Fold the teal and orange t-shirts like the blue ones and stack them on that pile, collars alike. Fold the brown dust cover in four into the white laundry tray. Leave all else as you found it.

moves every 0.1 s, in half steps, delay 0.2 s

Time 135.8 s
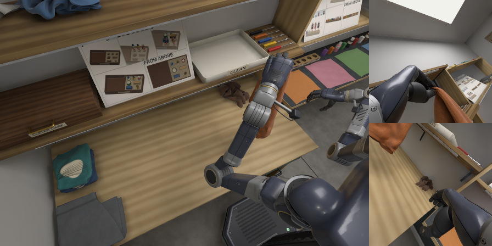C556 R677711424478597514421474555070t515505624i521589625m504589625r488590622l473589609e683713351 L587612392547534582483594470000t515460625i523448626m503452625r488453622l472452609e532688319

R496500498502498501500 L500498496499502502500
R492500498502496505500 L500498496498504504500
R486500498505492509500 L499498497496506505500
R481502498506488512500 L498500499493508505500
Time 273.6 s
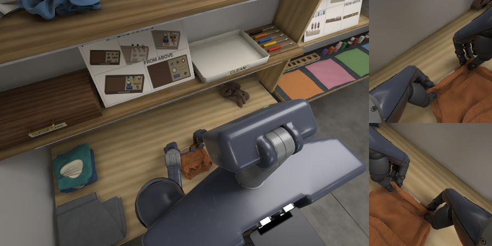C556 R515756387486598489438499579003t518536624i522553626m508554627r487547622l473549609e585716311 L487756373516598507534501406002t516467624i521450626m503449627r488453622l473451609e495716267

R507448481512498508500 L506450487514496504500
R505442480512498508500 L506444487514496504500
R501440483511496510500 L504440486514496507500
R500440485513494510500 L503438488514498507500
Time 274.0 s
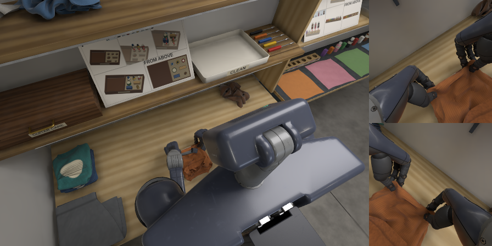C556 R516749385482598495438492578003t518536624i522553626m508554627r487547622l473549609e587715306 L488748371513598513536508407002t516467624i522450626m505449627r488453622l473451609e500714263

R500438487515494509500 L501438487514500509500
R498438486515494509500 L498438486515500509500
R495438487513494510500 L494438484516500508500
R492438485513494510500 L492438485514500509500
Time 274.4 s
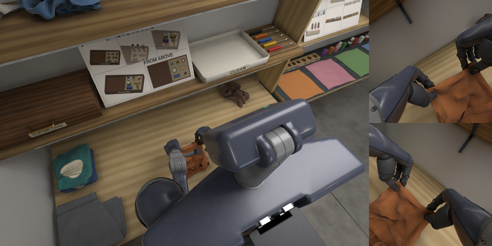C556 R516737382476597503436482575003t518536624i522553626m508554627r487547622l473549609e590713300 L488736369509597523537518409002t516467624i522450626m506449627r488453622l473451609e504711258

R489440486514492509500 L489442486514498509500
R488446488514492509500 L486446487515498509500
R484448488513494510500 L484448488514500509500
R478448485513496510500 L478448485512500508500e508490488
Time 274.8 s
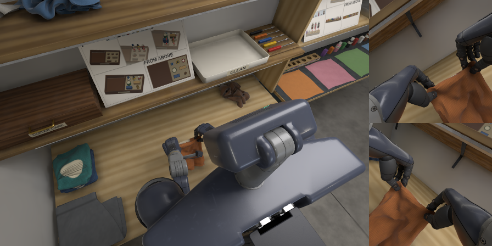C556 R514723380468594512435469569003t518536624i522553626m508554627r487547622l473549609e591711298 L487723367502594534536531412002t516466624i522450626m506448627r488453622l473451609e507709253

R470448484511496510500 L470448484513498506500e510490489
R464450483512496508500 L464450483514498507500
R460452481512496508500 L460452481512498508500
R455454479511496510500 L457454480512498508500
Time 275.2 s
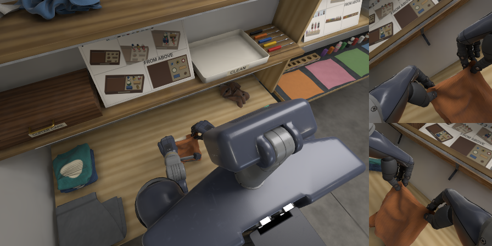C556 R509710377460589520435457562003t518536624i522553626m508554627r487547622l473549609e592712300 L481709364495590544534543416002t516466624i522449626m506448627r488453622l473451609e509706250

R452458480513496510500 L453460478512498508500
R450466479513496510500 L453468478512500508500
R451474477511496510500 L452474480514498509500
R450480479513496510500 L450482479514496509500
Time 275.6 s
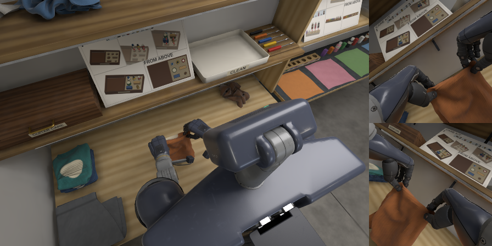C556 R499700373454584527436447556003t518536624i522553626m508554627r487547622l473549609e591714306 L471699360490585552533552421002t516466624i522449626m506448628r488453622l473451609e509706248

R450486479512496512500 L450486479514496509500
R448490478512496512500 L448490480515494509500
R446492479514498513500 L445492481517494510500
R443494480514498513500 L443494480515494509500
